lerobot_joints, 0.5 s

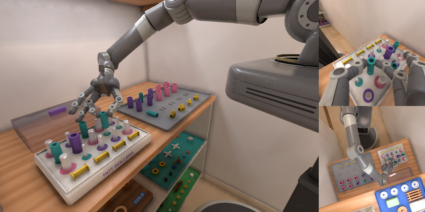R joints -12 77 35 61 -21 101 -71, 449 432 130, -78 32 -53, 37 93 1, 18, tips 0 -24 175, 30 95 176, 0 18 178, -30 95 177. Torso joints 861. Base. Camera -97 494 392, 79 -44 -43, -49 -87 -2
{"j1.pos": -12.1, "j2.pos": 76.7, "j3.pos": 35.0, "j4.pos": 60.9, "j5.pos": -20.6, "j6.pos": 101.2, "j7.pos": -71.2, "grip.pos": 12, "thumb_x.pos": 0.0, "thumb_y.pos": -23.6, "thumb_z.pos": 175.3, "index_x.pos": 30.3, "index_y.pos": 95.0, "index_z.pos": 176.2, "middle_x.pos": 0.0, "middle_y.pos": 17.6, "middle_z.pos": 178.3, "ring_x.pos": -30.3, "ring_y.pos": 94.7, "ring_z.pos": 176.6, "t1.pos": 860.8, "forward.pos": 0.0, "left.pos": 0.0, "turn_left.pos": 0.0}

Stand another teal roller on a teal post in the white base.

{"j1.pos": -13.0, "j2.pos": 80.3, "j3.pos": 34.3, "j4.pos": 58.3, "j5.pos": -20.9, "j6.pos": 100.3, "j7.pos": -72.1, "grip.pos": 2, "thumb_x.pos": 0.0, "thumb_y.pos": -18.0, "thumb_z.pos": 173.3, "index_x.pos": 30.3, "index_y.pos": 95.6, "index_z.pos": 176.1, "middle_x.pos": 0.0, "middle_y.pos": 7.9, "middle_z.pos": 174.7, "ring_x.pos": -30.3, "ring_y.pos": 94.1, "ring_z.pos": 176.6, "t1.pos": 860.9, "forward.pos": 0.2, "left.pos": 0.0, "turn_left.pos": 0.0}
